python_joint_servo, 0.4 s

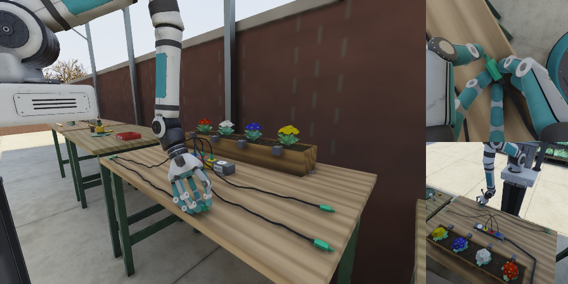R joints 21 53 132 -119 37 8, 345 -254 825, 0 -57 -82, -1 82 -57, 46, tips 0 -39 147, 14 -4 148, 17 22 146, -16 21 146, -14 -4 148. Torso joints 791. Base. Camera 27 -643 1119, 68 70 -22, 72 -70 -3
arm.servo_j([0.375, 0.929, 2.312, -2.075, 0.649, 0.147])
arm.gripper.move(0.046)
arm.move_thumb(0.000, -0.039, 0.147)
arm.move_index(0.014, -0.004, 0.148)
arm.move_middle(0.017, 0.022, 0.146)
arm.move_ring(-0.016, 0.021, 0.146)
arm.move_little(-0.014, -0.004, 0.148)
torso.move(0.791)
base.move(0.000, 0.000, 0.000)

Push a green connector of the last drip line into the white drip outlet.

arm.servo_j([0.201, 1.085, 2.259, -1.929, 0.963, 0.246])
arm.gripper.move(0.032)
arm.move_thumb(0.000, -0.031, 0.147)
arm.move_index(0.011, -0.004, 0.146)
arm.move_middle(0.012, 0.017, 0.147)
arm.move_ring(-0.012, 0.016, 0.147)
arm.move_little(-0.011, -0.004, 0.146)
